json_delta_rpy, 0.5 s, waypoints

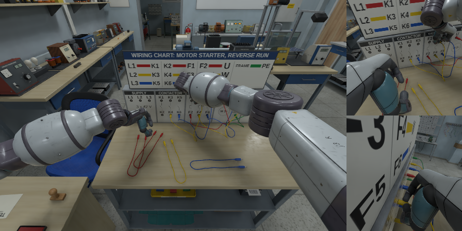R 965 -185 994, 38 -6 -92, -4 -100 5, 0, tips 21 44 133, 27 68 137, 9 56 78. L 689 108 1021, 4 -42 -91, -100 -9 -1, 12, tips 24 -35 133, 26 -81 135, 9 -54 93. Base. Head 0 38. Camera 159 0 1521, 79 0 -62, 0 -100 0

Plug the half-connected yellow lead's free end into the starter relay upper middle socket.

{"right": {"position": {"x": -22.9, "y": -2.5, "z": 11.4}, "rotation": {"roll": 0.0, "pitch": 0.1, "yaw": 0.1}, "thumb": {"thumb_x": 0.2, "thumb_y": -2.0, "thumb_z": 0.1}, "index": {"index_x": -0.1, "index_y": 2.0, "index_z": 0.4}, "middle": {"middle_x": 0.0, "middle_y": -0.5, "middle_z": -0.4}}, "left": {"position": {"x": 71.2, "y": 11.5, "z": -64.7}, "rotation": {"roll": 2.1, "pitch": 0.6, "yaw": 24.2}, "grip": 0.11, "thumb": {"thumb_x": 0.1, "thumb_y": 0.7, "thumb_z": 0.3}, "index": {"index_x": -0.1, "index_y": 0.1, "index_z": 0.1}, "middle": {"middle_x": 0.0, "middle_y": -0.3, "middle_z": -0.5}}}
